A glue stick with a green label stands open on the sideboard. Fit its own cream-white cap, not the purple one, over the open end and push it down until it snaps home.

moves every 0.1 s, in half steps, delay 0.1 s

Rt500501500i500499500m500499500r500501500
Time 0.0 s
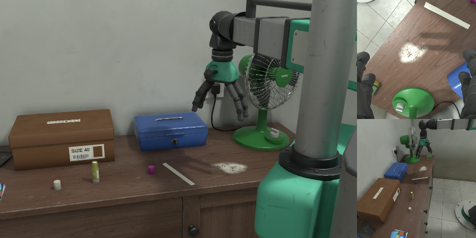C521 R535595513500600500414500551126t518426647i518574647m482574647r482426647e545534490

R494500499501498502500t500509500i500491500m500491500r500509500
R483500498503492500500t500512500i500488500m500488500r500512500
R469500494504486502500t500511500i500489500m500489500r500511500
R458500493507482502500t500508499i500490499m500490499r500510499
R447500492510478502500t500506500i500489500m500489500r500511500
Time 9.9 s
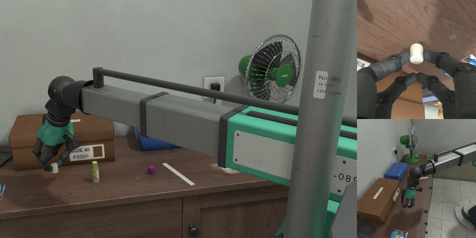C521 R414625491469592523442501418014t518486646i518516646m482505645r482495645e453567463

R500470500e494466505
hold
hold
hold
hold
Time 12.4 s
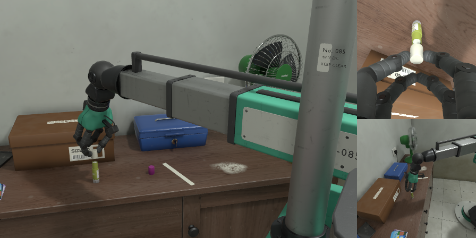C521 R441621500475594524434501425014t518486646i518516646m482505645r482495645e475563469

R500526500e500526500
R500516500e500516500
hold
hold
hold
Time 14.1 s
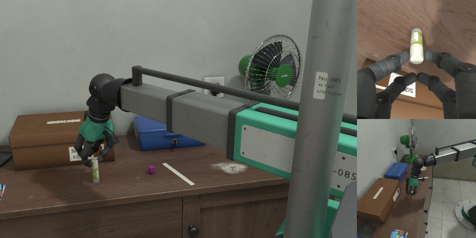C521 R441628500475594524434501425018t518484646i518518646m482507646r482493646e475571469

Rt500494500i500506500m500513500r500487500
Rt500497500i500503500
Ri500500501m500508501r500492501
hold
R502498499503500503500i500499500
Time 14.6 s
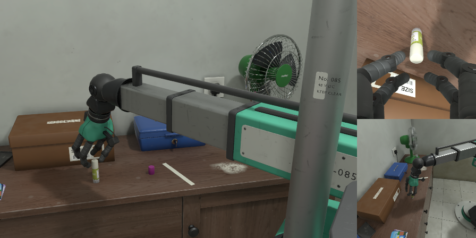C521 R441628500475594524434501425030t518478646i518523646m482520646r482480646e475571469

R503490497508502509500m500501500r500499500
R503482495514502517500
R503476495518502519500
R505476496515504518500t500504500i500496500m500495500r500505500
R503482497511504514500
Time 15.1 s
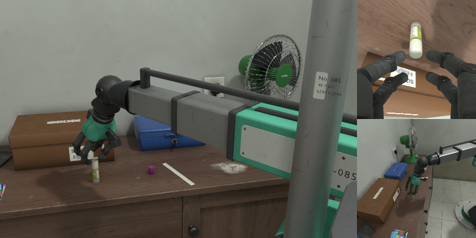C521 R441625500465588533433501426028t518478646i518522646m482521647r482479647e481571463

R502490499506502508500t500504500i500496500m500495500r500505500
Rt500504500i500496500m500495500r500505500
Rt500504500i500496500m500495500r500505500
R500500500t500504500i500496500m500495500r500505500
Rt500504500i500496500m500495500r500505500
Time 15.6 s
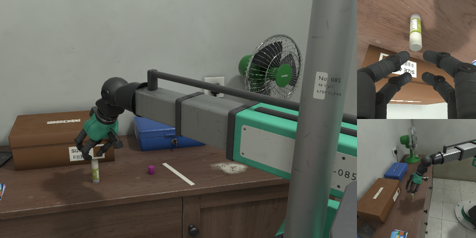C521 R442622500460584538431500427016t518484646i518516646m482515647r482485647e485571460

Rt500504500i500496500m500495500r500505500
R500502500499500498500t500504500i500496500m500495500r500505500
R500504500497500497500t500504500i500496500m500495500r500505500
R501506502497500497500t500504500i500495500m500495500r500505500
R501504502497500497500t500504500i500495500
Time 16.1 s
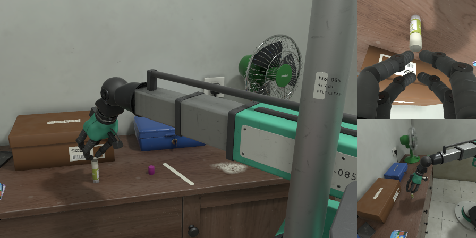C521 R442623500461584537431500427005t518490646i518511646m482508647r482492647e484571460

R498504501497500497500t500504500i500495500
R498506501496500495500t500501500i500498499m500496498r500504498
R498506501t500505498i500492496m500489495r500511495
R497504503497500497500t500510495i500485493m500482491r500518491
R497504503t500513493i500480490m500478488r500522488
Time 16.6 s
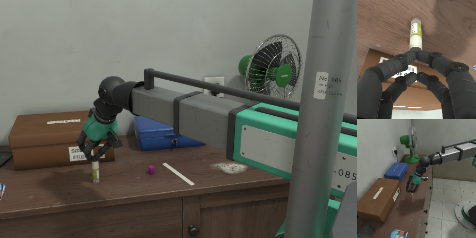C521 R442624500464587535431500427000t518494646i518506646m482506647r482494647e482571462

hold
Ri500482491
hold
hold
R498502501497500500500
R498504501
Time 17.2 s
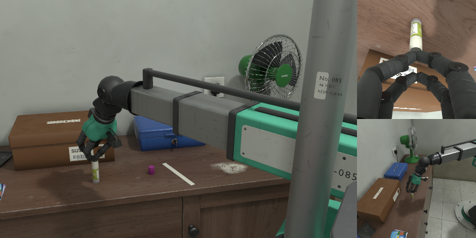C521 R442624500465587534431500427000t518495645i518505645m482505647r482495647e482571463

hold
R497504503
R497502503499500498500
hold
hold
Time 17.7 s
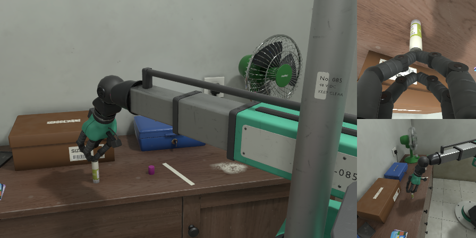C521 R441625500465588533431500427000t518495645i518505645m482505647r482495647e481571463

hold
R500496500505500506500
R503490497510500509500i500483492
R508484494512500511500t500500499i500495497m500492495r500508495
R511480488512500511500t500479502i500519502m500518501r500482501
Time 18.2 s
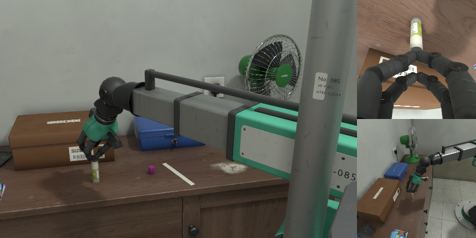C521 R442623500462585537431500427000t518495645i518505645m482505647r482495647e483571461

R522482479509500511500t500469502i500536501m500535500r500464500
R534486469506500508500t500467501i500537502m500536501r500464501
R548490458504500505500m500525499r500475499
R554494450503500503500
R557496447
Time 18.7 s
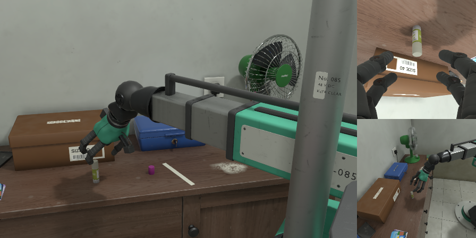C521 R451620492456579542431500427067t518459647i518541647m482540647r482460647e495571451

R556500451m500502500
R545502460
R531502472
R516502484
hold
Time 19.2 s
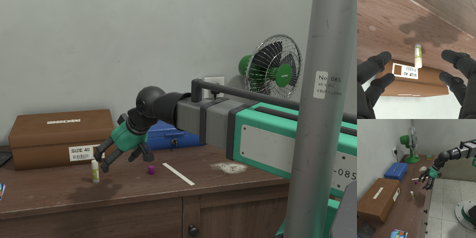C521 R463619481455579542431500427070t518457647i518543647m482543647r482457646e509571439

hold
hold
hold
hold
hold
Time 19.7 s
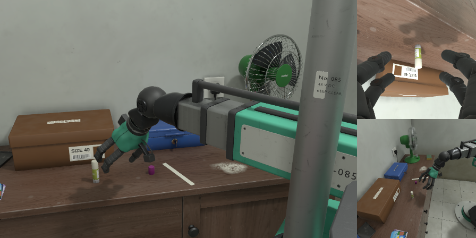C521 R463619481456579542431500427070t518457647i518543647m482543647r482457646e509571438

hold
hold
hold
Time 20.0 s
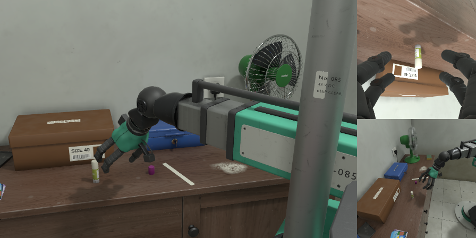C521 R463619481456579542431500427070t518457647i518543647m482543647r482457646e509571438

hold
hold
hold
R500500500
done
